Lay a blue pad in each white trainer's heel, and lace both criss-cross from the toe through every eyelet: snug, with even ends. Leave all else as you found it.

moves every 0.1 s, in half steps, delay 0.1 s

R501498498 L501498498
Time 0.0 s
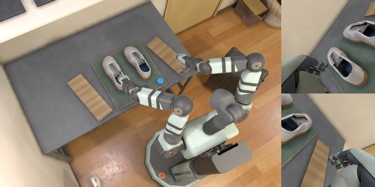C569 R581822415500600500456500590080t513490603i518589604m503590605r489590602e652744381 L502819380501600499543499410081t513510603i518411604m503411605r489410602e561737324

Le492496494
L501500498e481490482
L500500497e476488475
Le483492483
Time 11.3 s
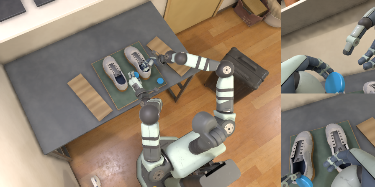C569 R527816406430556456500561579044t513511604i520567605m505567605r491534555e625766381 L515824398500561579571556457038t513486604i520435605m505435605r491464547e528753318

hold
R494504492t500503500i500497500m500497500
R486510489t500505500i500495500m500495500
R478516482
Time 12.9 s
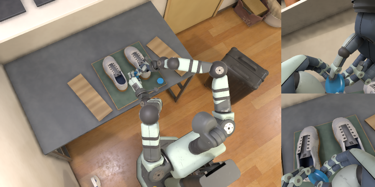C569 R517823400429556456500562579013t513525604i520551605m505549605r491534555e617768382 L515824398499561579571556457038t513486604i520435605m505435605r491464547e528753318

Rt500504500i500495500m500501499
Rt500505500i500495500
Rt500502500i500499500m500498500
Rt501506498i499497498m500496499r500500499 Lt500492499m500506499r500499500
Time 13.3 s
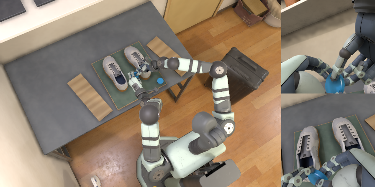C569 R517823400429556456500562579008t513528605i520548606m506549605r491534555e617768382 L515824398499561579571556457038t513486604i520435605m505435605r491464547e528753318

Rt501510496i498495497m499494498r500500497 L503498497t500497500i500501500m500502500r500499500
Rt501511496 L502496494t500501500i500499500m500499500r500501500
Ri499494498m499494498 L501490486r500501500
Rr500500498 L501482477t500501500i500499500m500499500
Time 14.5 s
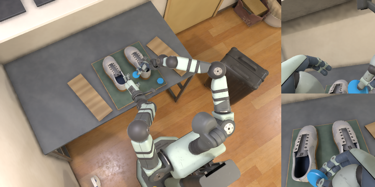C569 R519824403439564453496556583005t512529604i520547605m505547605r491535549e614766380 L511814387513569571581534452061t513497605i520424605m505424605r492467554e513741296

R512502520519472480500 L481486498485498472500
R512502520518470478500 L480486499483498470500
R512504520518470478500 L480488502484500469500
R512504520519472480500 L480488502486500470500
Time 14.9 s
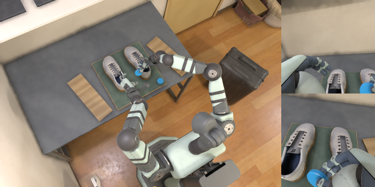C569 R522826407460578452486546588005t512529604i520547605m505547605r491536547e607763376 L508811387528572563586511450062t513498605i520424605m505424605r492466555e504742288

R513504519519472480500 L480490502486500470500
R513506519519472480500 L480490502485498472500
R513506519519472480500 L480492502483498470500
R512506517519472480500 L482490503484500469500
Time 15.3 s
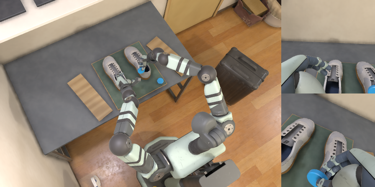C569 R525827412482589457474537589005t512529604i520547605m505547605r491536547e599762372 L504808387543571556586487450062t513498605i520424605m505424605r492466555e497744284

R512506517518472478500 L482490503486500470500
R513506519518472478500 L480490502485498472500
R514506517519470480500 L480490502485498472500
R514506517519470480500 L483490502485500472500
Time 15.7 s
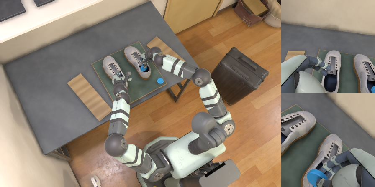C569 R528829416504595468461531587005t512529604i520547605m505547605r491536547e592762368 L500806388558566548581463454062t513498605i520424605m505424605r492466555e493748284

R514506517518474481500 L485492503486500473500
R511506515517476483500 L486494501488498474500
R511504512513480485500 L490494502490498481500
R508502506509486489500 L496496499495500488500
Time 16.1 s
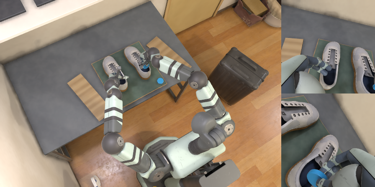C569 R531831420522596483448526581005t512529604i520547605m505547605r491536547e588763364 L497805388570558541572443459062t513498605i520424605m505424605r492466555e489751287

R506500502 L500496500
hold
Rm500494497r500501500
R504500498500500500500
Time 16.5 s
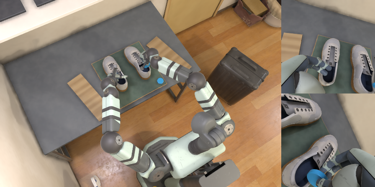C569 R531831422528595488444526579005t512529604i520547605m505547605r491536547e587763363 L496804389573555540568438461062t513498605i520424605m505424605r492466555e489753288

hold
hold
R506498499 L504498498
L506498499
L506498499
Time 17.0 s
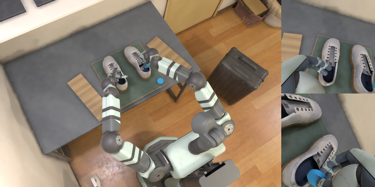C569 R532831422528595488444526579005t513529604i520547605m505547605r491537547e587763363 L496804389573555540568438461062t513498605i520424605m505424605r492466555e489753288

R504500498
hold
hold
R503514497
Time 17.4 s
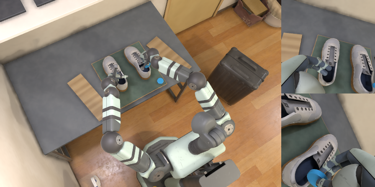C569 R532831422528595488444526579005t513529604i520547605m505547605r491537547e587763363 L496804389573555540568438461062t513498605i520424605m505424605r492466555e489752288

R502532494500498500500
R502552491
R502558491502498501500
R501554493502498501500
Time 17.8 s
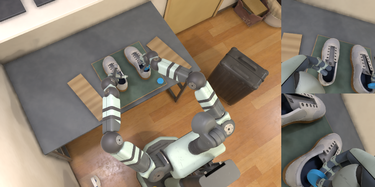C569 R532839421528595488444526578005t513529604i520547605m505547605r491537547e587764365 L496804389573555540568438461062t513498605i520424605m505424605r492466555e489752288

R502540494
R504534495
R504532498
R504530498
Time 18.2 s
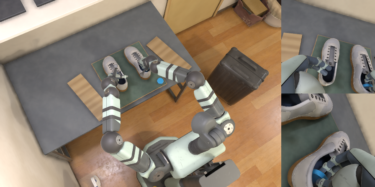C569 R532848420528595489443526578005t513529604i520547605m505547605r491537547e587767367 L496804389573555540568438461062t513498605i520424605m505424605r492466555e489752288

R504526498
R503516500
hold
hold
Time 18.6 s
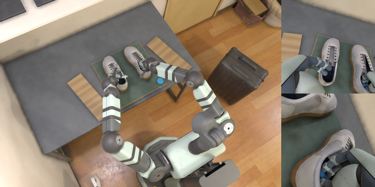C569 R532852420528595489443526578005t513529604i520547605m505547605r491537547e586770368 L496804389573555540568438461062t513498605i520424605m505424605r492466555e489752288

hold
hold
hold
R501496498t500510497m500494497
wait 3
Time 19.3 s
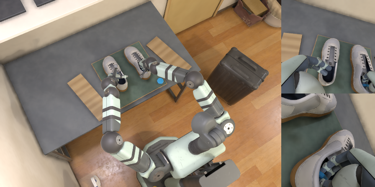C569 R532852420528595489443525578005t512529604i520547605m505547605r491537547e586770368 L496804389573555540568438461062t513498605i520424605m505424605r492466555e489752288

R503500500t500505499i499497499m500497499
R503502500t501500500i500501500m499500500
Rt500499500m500501500
R503496500i500501500
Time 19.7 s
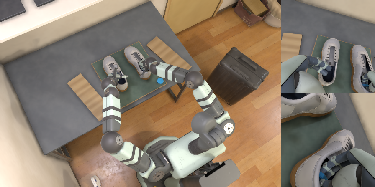C569 R532852420528595489443525578007t513527605i520548605m505547605r491537547e586770368 L496804389573555540568439461062t513498605i520424605m505424605r492466555e489752288

R503484500i500501500m500502500
R502470501t500499500i500502500m500502500
R499452502m500503500
R499440502
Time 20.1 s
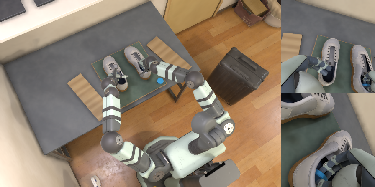C569 R532849420528595489443526578010t513526605i520550605m505549605r491537547e586769368 L496804389573555540568438461062t513498605i520424605m505424605r492466555e489752288

R499444502i500501500r500500501
R500456503t500501500i500502500m500502500r500499504
R502474501r500498505
Rr500498506
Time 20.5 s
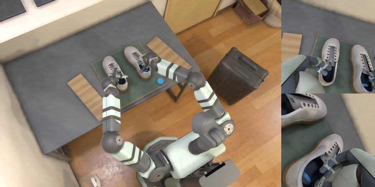C569 R531838421528595489443525578012t513526605i520551605m505552605r491536549e586765365 L496804389573555540568439461062t513498605i520424605m505424605r492466555e489752288

hold
Rr500499503
R505500497t500498500i500502500m500501500 Lt500499500i500501500m500502500
R516500493500496503500t500495500i500505500m500505500e520494514 Lt500495500i500505500m500505500
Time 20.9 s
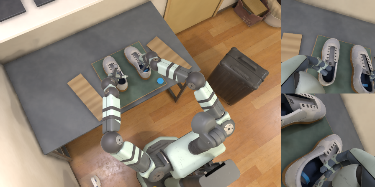C569 R531838421528595489443526578013t513527605i520552605m505552605r491534555e586765365 L496804389573555540568438461062t513498605i520424605m505424605r492466555e489752288

R534500487502492507500t500491500i500508500m500508500
R563500477503486513500t500489500i500510500m500510500 Lt500496500i500505500m500505500
R588502466503480518500t500488500i500511500m500511500 Lt500496500i500505500m500505500
R600506458504476524500t500488500i500511500m500511500 Lt500496500
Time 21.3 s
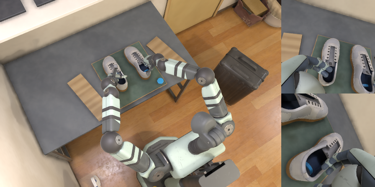C569 R537838419524597492438522575028t513519605i520560605m505560605r492534555e597759368 L496804389573555540568438461053t513494605i520428605m505429605r492466555e489752288

R599516455505474525500t500488500i500511500m500512500 Lt500499500i499500500m501500500
R580538463505474522500t500490500i500510500m500510500 Lt500496500i500502500m500502500
R556558473503476521500 Lt500499500i500501500m500501500
R527558486501484514500 Lt500498500
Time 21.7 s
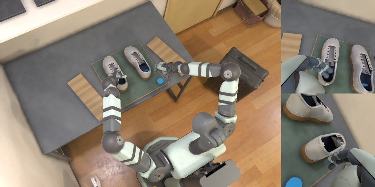C569 R557843410506600499421505561058t512504605i520575605m506575605r492534555e625753372 L497804389573556540568439461045t513490605i520432605m505432605r492466555e489752288

R509542495501490508500
R503522497 Lm500499500
hold
hold
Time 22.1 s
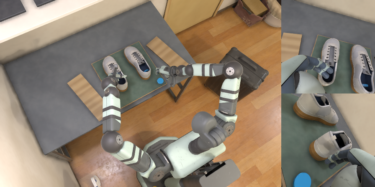C569 R559851409500600500417500556062t512502605i520576605m506576605r491534555e632758377 L496804389573556540568438461044t513489605i520432605m505433605r492466555e489752288

hold
R498512499i500499500m500499500
R498528499t500502500i500498500m500498500
R498548499t500507500i500496500m500496500r500500499
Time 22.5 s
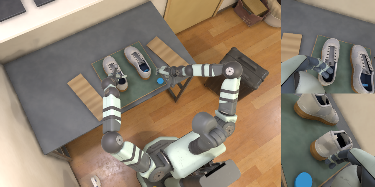C569 R559853409500600500417500556061t512502605i520576605m506576605r491534555e631759377 L496804389573556540568439461044t513489605i520432605m505432605r492466555e489752288

R500560497t500499500i500499500m500499500r500500501
R500558497t500499500i500501500m500501500
R500546497r500500501
R500534497
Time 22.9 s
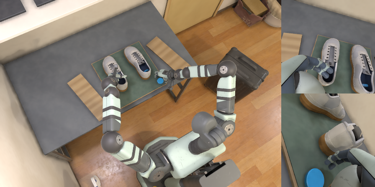C569 R558864409500600500418500557059t512503605i520575605m505575605r492534556e628765381 L496804389573556540568439461044t513489605i520432605m505432605r492466555e489752288

R501526498
R501514498
hold
hold
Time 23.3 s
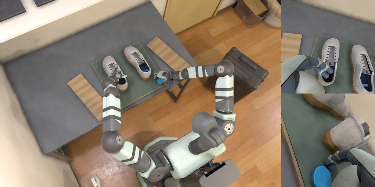C569 R558869409500600500418500557059t512503605i520575605m505575605r492534556e626768383 L496804389573556540568439461044t513489605i520432605m505432605r492466555e489752288

R501498498t500502500i500496500m500496500
R501496498t500506500i500493500m500493500
Rt500509500i500490500m500490500
Rt500510500i500489500m500489500
Rt500510500i500493500m500490500
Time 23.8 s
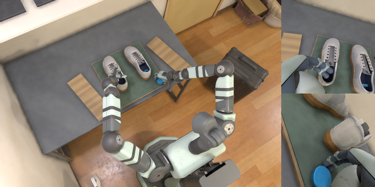C569 R558869409500600500417500556045t512509605i520567605m505567605r492534556e626768383 L496804389573556540568439461044t513489605i520432605m505432605r492466555e489752288

Rt500509500i500495500m500495500
Rt500501500i500499500m500500499
R501496498t501505499i499497500m500498499r500500498
R501484498500500503500t501510498i499495499m500495498
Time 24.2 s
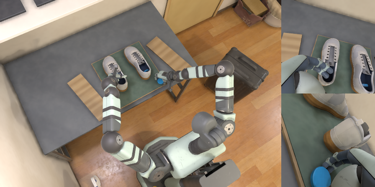C569 R558868409500600500417500556040t512511605i520563606m505564605r492534556e626768383 L496804389573556540568439461044t513489605i520432605m505432605r492466555e489752288

R501468498501502506500t501511498r500500497e519492495
R503450497503510513500t501512498i500493499m500493499e536486491
R505438497503516521500r500500498e547484490
R504432498505520528500r500500498
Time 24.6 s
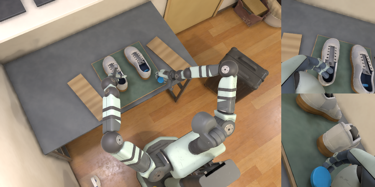C569 R558861409494600501420494560038t513513604i520563605m505563605r492534553e630766382 L496804389573555540568438461044t513489605i520432605m505432605r492466555e489753288

R503432497506520531500r500500498
R497436495504522532500
R488438493504522532500r500500498
R476444491506522531500
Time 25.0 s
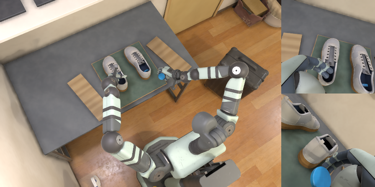C569 R557847409473596507434476571038t513512604i521562606m505563605r492534551e641763379 L496804389573556540568439461044t513489605i520432605m505432605r492466555e489752288

R466450490506522531500
R458456488504522529500r500501498
R452462486504520529500 L501502498
R445464485506520531500 L510508503
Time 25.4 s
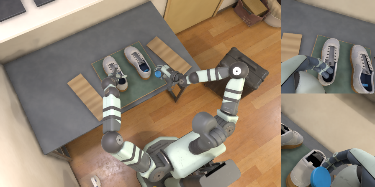C569 R549837407455588516452461579038t513512604i521562606m505563605r492534548e640761378 L496804389573556540568439461044t513489605i520432605m505432605r492466555e489752288

R440468484506522531500 L524516509
R437470485506522531500r500501499 L536526517
R436470483504522532500 L545534521
R439470486504522529500 L549538522500498500500
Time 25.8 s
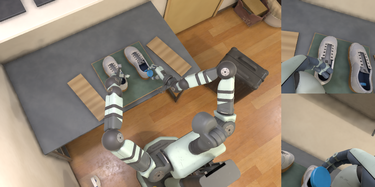C569 R536831405440575528474450582038t513512604i521562606m505563605r491535547e624759377 L501808391573556540568438461044t513489605i520432605m505432605r492466555e489753290

R443470484504520529500 L551536524
R458478488504516524500 L543530520
R475486492503510515500 L531520515
R491492495502506507500 L519512508
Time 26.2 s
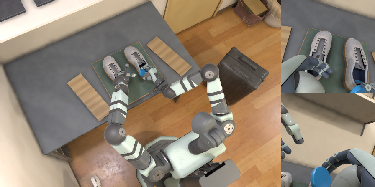C569 R525825403432563537494445583038t513512604i521562606m505563605r491536547e605763376 L510816396573556540569438461044t513489605i520432605m505432605r492466555e491755297

R500494497
L503498497
hold
hold
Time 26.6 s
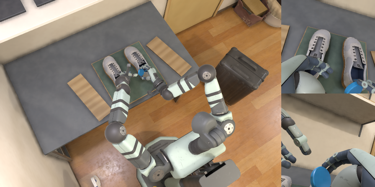C569 R524824403431562539496444583038t513512604i521562606m505563605r491536547e601765375 L512817397573556540569438461044t513489605i520432605m505432605r492466555e492755298

hold
L515502504t500497500i500503500m500503500
R503500497 L528508510t500495500i500505500m500505500
L537516515i500505500m500505500
L537520518t499496500i500505500m500505500
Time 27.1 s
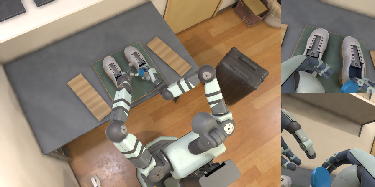C569 R524825403431562539496444583038t513512604i521562606m505563605r491536547e601765375 L515818398573556541569438461038t513486605i520436605m505435605r492466555e493755300

L533518517t499496500i500505500m500505500
L527516512t500496500i500505500m500505500
L516508506t500495500i500505500m500505500
Lt500495500i500506500m500505500
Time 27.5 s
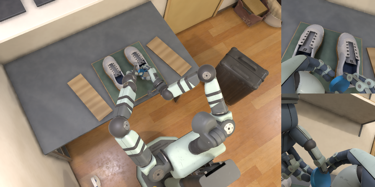C569 R524825403431562539496444583038t513512604i521562606m505563605r491536547e601765375 L521822402573556540569438461027t513482605i520442605m505441605r492466555e495757304

Lt500495500i500506500m500505500
Lt500495500i500506500m500505500
Lt500495500i500506500m500505500
Lt500495500i500506500m500505500
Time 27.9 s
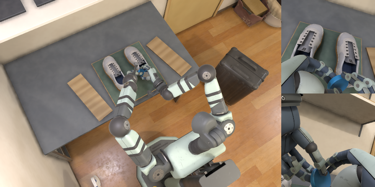C569 R524825403431562539496444583038t513512604i521562606m505563605r491536547e601765375 L521822402573556540569438461017t513477605i520448606m505447605r492466555e496757305

Lt500495500i500503500m500505500
Lt500494500i500500499m500505500
Lt500494500m500501500
Lt500497499i499505499m500502499
